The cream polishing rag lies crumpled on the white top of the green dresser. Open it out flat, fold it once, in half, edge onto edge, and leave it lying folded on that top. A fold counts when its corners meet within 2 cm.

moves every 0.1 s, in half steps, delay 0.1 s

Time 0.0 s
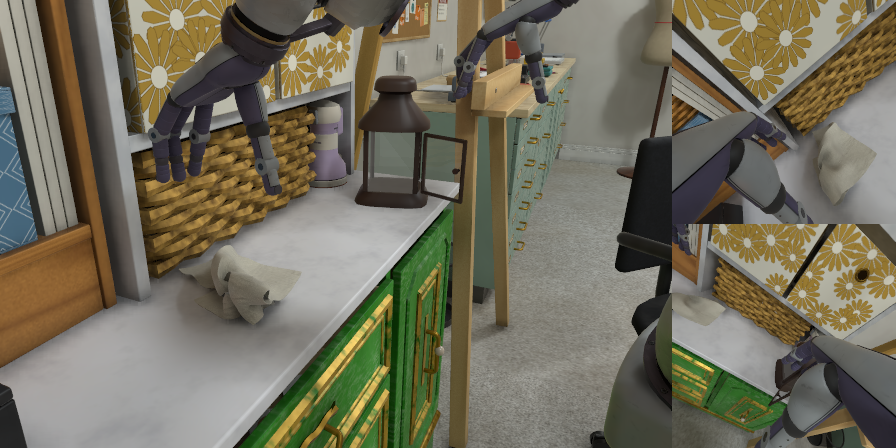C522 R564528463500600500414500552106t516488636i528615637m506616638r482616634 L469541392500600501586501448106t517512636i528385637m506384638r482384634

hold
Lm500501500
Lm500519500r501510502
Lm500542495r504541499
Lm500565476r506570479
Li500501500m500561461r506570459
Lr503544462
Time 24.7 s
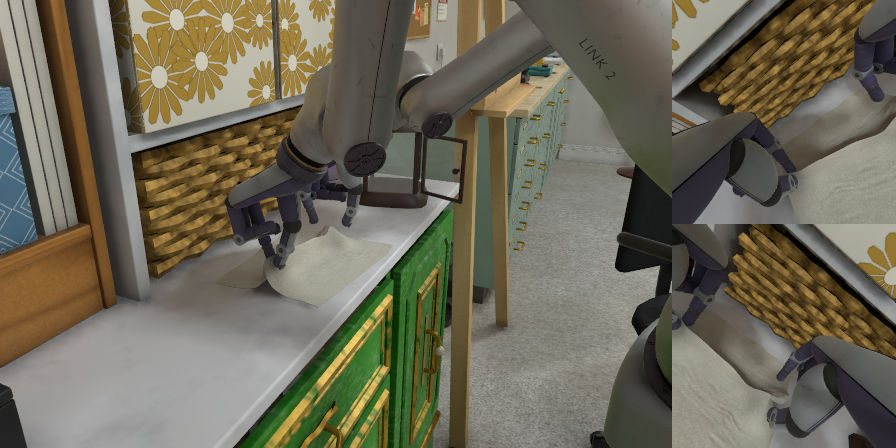C522 R498578457499600500408499540018t516523636i525579638m506537599r489531588 L476578418499600500591501459000t517466636i522450636m506468582r489471572

R499516487500490500500i500498500
R500520489500492500500t500504499i499495499m500499498r500499498
R499520492500494500500t500499500i500499500m500501500r500501500
R499518494500496500500t501504500i500496499m500500498r500500498
R501514497500496500500t500499501i500503501m500501502r500501501
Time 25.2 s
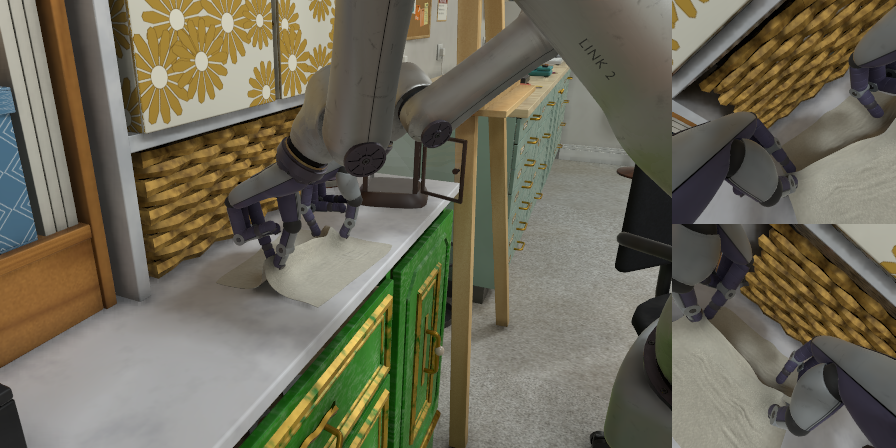C522 R497582454500600500406500533011t517527636i524573637m505535597r489530587 L476578418499600500591501459000t517466636i522450636m505468582r489471572

R500508500t500502500i500499500m500500501
Rt499499501i500503501
Rt500499500r500500501
Rt500499500
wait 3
Rt500501500i500498500
Rt500505500i499494500
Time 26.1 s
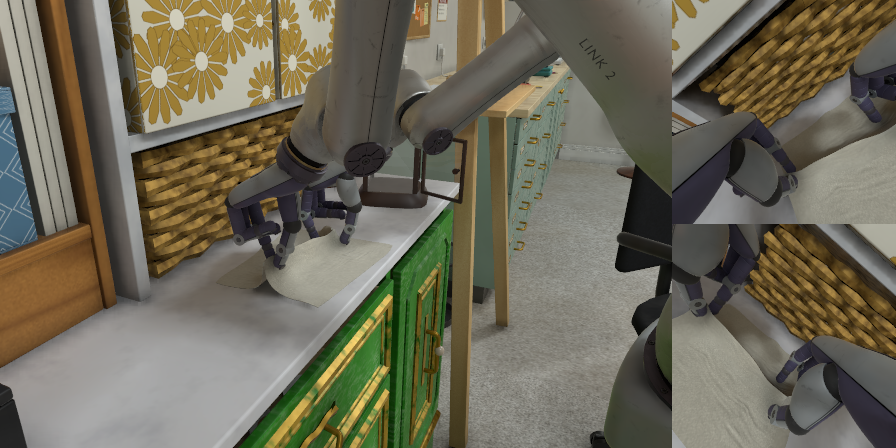C522 R497584454500600500405500531013t516527637i525576638m506536598r489531588 L476578418499600500591501459000t517466636i522450636m506468582r489471572

hold
Ri499494500
Rt500504500i499494500
Ri500494500
Rt500504500i500494500
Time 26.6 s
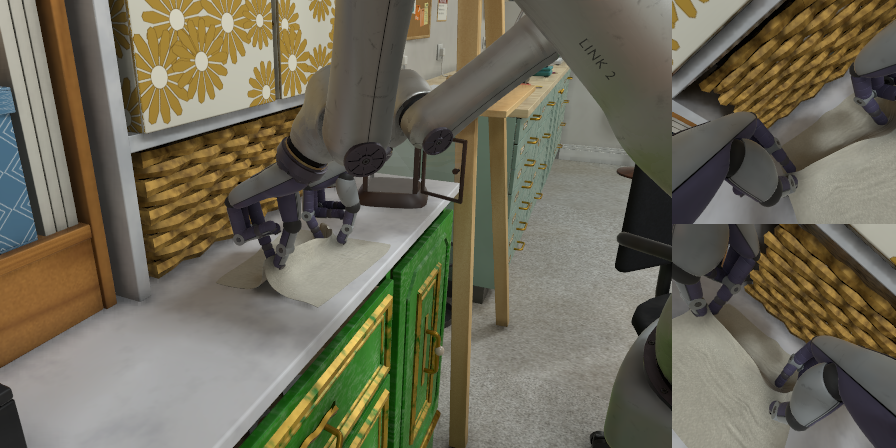C522 R497584454500600500405500531003t517532637i524567638m506536598r489531588 L476578418499600500591501459000t517466636i522450636m506468582r489471572

Rt500504500i500494500
Rt500504500i500494500
Rt500504500i500494500
Rt500505500i500493499
Ri499493498
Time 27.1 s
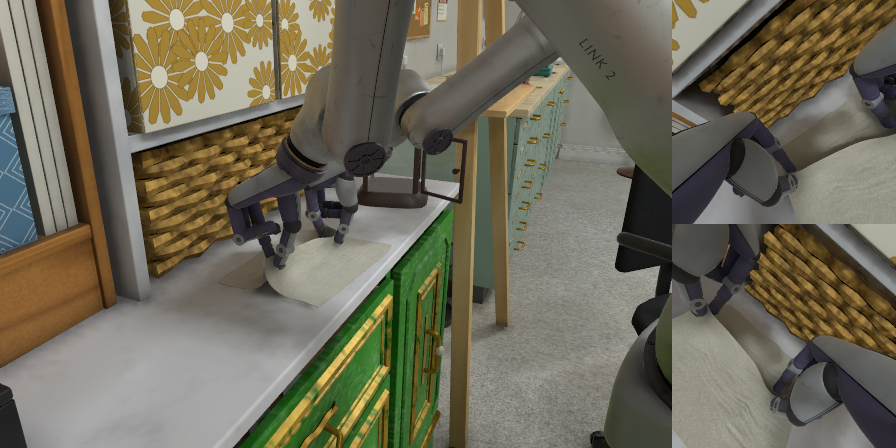C522 R497584454500600500405500531000t517537637i523558639m506536599r489531588 L476578418499600500591501459000t517466636i522450636m506468582r489471572

Rt499506500
Rt499506500
Rt499507499
Rt500509499
Rt499510498
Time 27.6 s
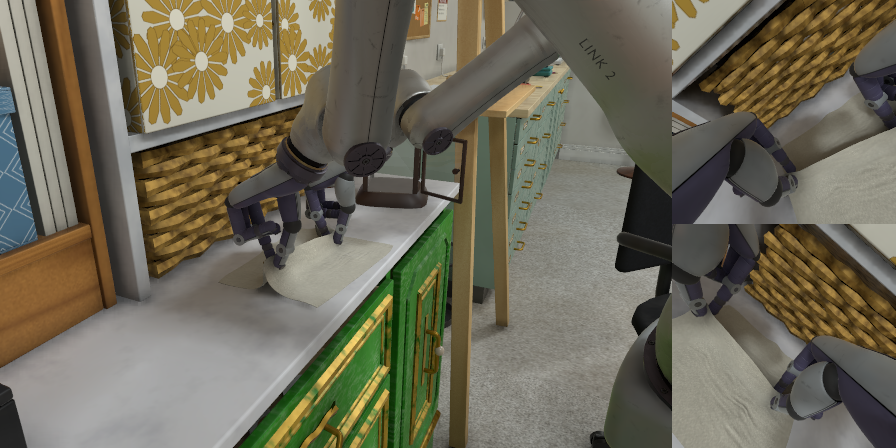C522 R497584454500600500405500531000t517539638i523554638m505537599r489531588 L476578418499600500591501459000t517466636i522450636m505468582r489471572

hold
Ri500499500
Rt500510497i500495498m500499497r500499498
Rt500512496i500493497m500498495r500498495
Rt500512496
Ri499492497m500498495r500499495
R498492501m500498495r500499495
